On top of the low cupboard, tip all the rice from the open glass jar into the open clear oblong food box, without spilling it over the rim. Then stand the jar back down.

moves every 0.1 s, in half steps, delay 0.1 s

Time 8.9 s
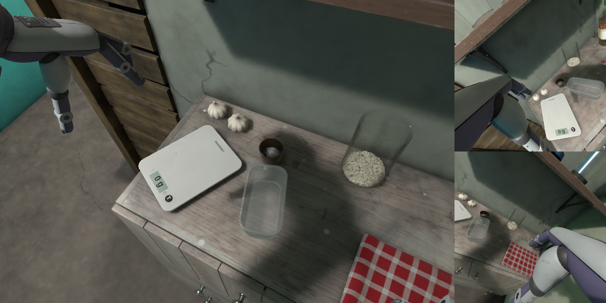C555 R526582249501600500566499575105t516488636i528615637m505616638r482616634 L447579335500600500434500425106t517512636i528385637m505384638r482384634

hold
Lt500502500i500497499m500499500
Lt500509497i501489495m500493497r500497499
Lt499518491i502479487m500488492r499492495
Lt502523485i503477482m500479486r498482488
Lt501520484i502482482m500480484r497476482
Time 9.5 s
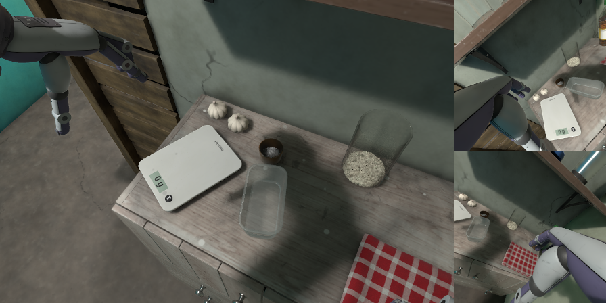C555 R526582249501600500566499575105t516488636i528615637m506616638r482616634 L447579335500600500434500425106t516526630i530369629m505375632r482378631

Lt502511489m500488489r498483486
Lt500505494m500493492r499493492
Lt498501498m500495495r499495494
Lt498500499i500501501m500498499r500498498
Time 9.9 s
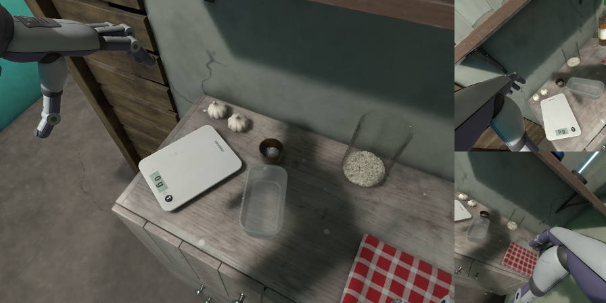C555 R526582249501600500566499575105t516488636i528615637m505616638r482616634 L447579335500600500434500425106t518541616i532355614m506357617r480358614

L507504497499500497500t499496503i499506506m500508507r501507507
L518508494496500495500t500492508i499512511m500512511r501511511
L535514489492502490500t500489509i499512511m500511509r501511509
L552518485491502485500t500493506i499505504m500505504r501505504
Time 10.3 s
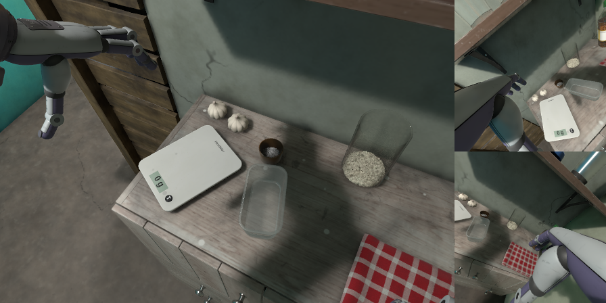C555 R526582249501600500566499575105t516488636i528615637m506616638r482616634 L449581334503600498434500425106t516535621i531364623m506365625r480365621

L564524476488502478500i500504503m500502502r500502502
L577530470484500473500t500499501r500501501
L585530465480498471500t500498501i500500501m500499500
L588528465478498470500t500498501i500502501m500502501
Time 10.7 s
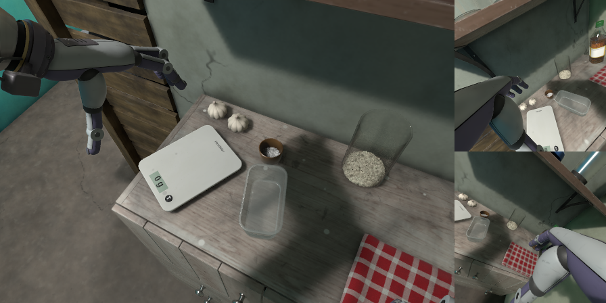C555 R526582249501600500566499575105t516488636i528615637m506616638r482616634 L465586329519597488434504425106t517529626i530370627m505368628r481368624

L585528465477496469500t500500499i500501500m500501500
L580526469476494471500t500499500i500503501m500502500
L574520471476492471500t500501500i500499500m500499500
L573518472477490472500t500502499i500499500m500499500
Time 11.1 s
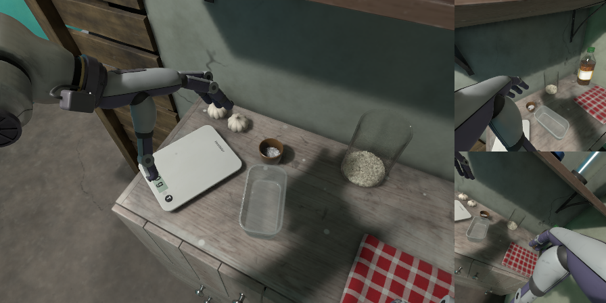C555 R526582249501600500566499575105t516488636i528615637m506616638r482616634 L484591321540588473437505422106t517526627i530371628m506370628r481369624

L570518478477488472500
L567516483477486472500
L565514486479484473500
L562514491481482474500
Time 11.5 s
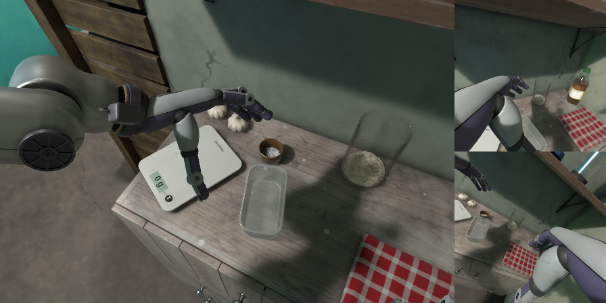C555 R526582249501600500566499575105t516488636i528615637m506616638r482616634 L500594316560572464446503416106t516528626i530370627m506369628r481369624

L562514498481480474500
L559514503481480474500
L558514510482478475500
L554516515486476477500
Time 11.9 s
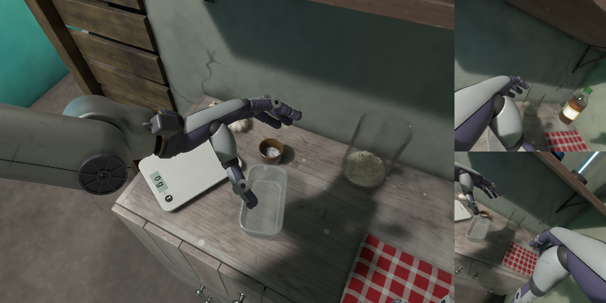C555 R526582249501600500566499575105t516488636i528615637m505616638r482616634 L514597316577553465459500409106t516528626i530370627m505369628r481369624

L556518520488474478500
L553518525490472478500
L550520529492470479500
L551522531494468480500
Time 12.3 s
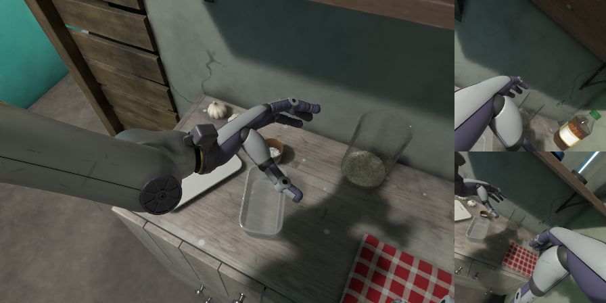C555 R526582249501600500566499575105t516488636i528615637m505616638r482616634 L527600321591536478478497403106t516528626i530370627m506369628r481369624

L548524532497468482500
L547528534499466483500
L546532533499466486500
L544536532503466488500
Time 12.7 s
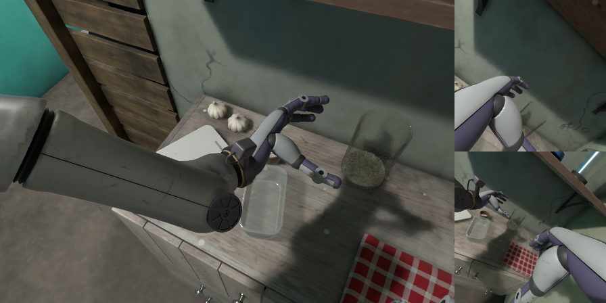C555 R526582249501600500566499575105t516488636i528615637m505616638r482616634 L537605330597523500501496400106t516528626i530370627m506369628r481369624

L542538528505464489500
L539542524504464490500
L536548518504464493500
L533552511506462494500
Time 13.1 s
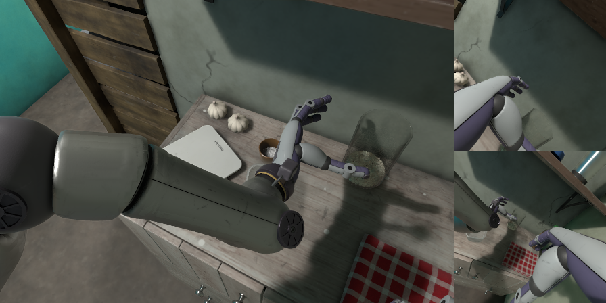C555 R526582249501600500566499575105t516488636i528615637m506616638r482616634 L546613337595515527527498404106t516528626i530370627m506369628r481369624

L531558503505462496500
L530564497503464499500
L524562491502468501500
L520562487501470503500
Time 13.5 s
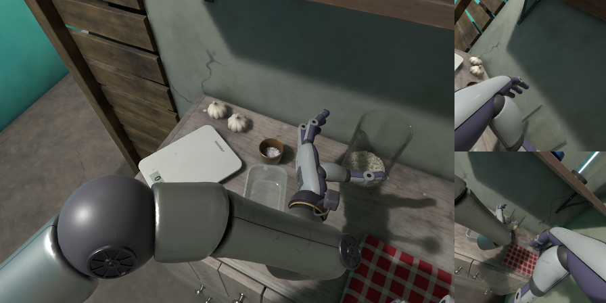C555 R526582249501600500566499575105t516488636i528615637m505616638r482616634 L552626338585513552552500415106t516528626i530370627m505369628r481369624

L513550487499478502500
L509534489500486500500
L504518493500492500500
hold
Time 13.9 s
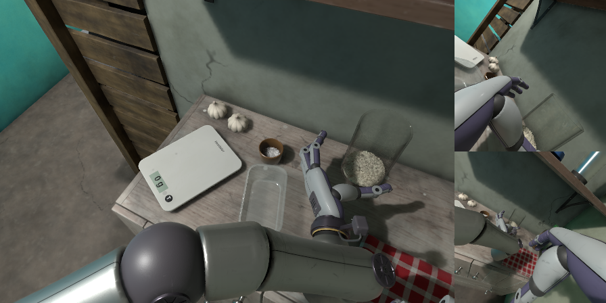C555 R526582249501600500566499575105t516488636i528615637m505616638r482616634 L554636336576514564565500424106t516528626i530370627m505369628r481369624

hold
L502500501t500499500i500501500m500501500
L507502507t500495504i499506505m500507505r501506504
L517506515t501488507i499512508m500512508r501512508
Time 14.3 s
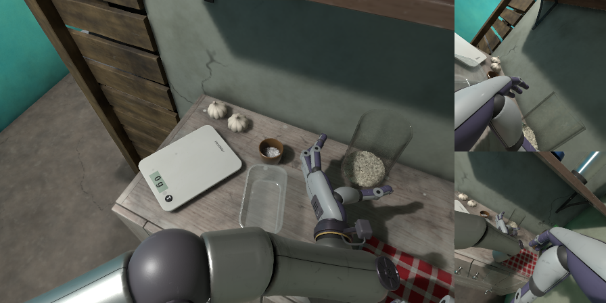C555 R526582249501600500566499575105t516488636i528615637m505616638r482616634 L555636336575514564565500424106t516527627i530372629m506371629r481370625

L530510523t501489507i499512508m500512508r501512508
L540510530t501492505i499507504m500505503r500505503
L541512532t500497502r500503502
L536510529t500498501m500501501
